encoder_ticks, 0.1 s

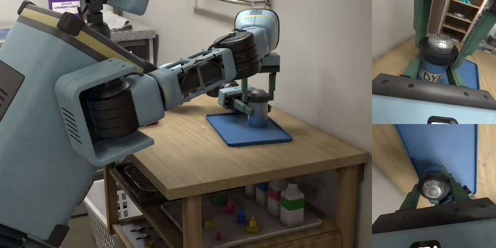R joints 137 -1 -94 48 -78 95 -18, 633 1 90, 0 1 -100, -92 38 0, 65. L joints 107 30 -78 75 -31 43 -80, 632 -3 53, 7 -98 -19, -100 -7 1, 55. Torso joints 265. Base. Camera -386 -1380 543, 47 83 -30, 87 -50 -2
3612,2033,979,2599,1159,3123,1846,65,3265,2388,1164,2903,1696,2539,1143,55,265,0,0,2048

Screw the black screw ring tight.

3615,2030,970,2590,1170,3123,2136,55,3267,2388,1161,2904,1693,2536,1144,45,265,0,0,2048
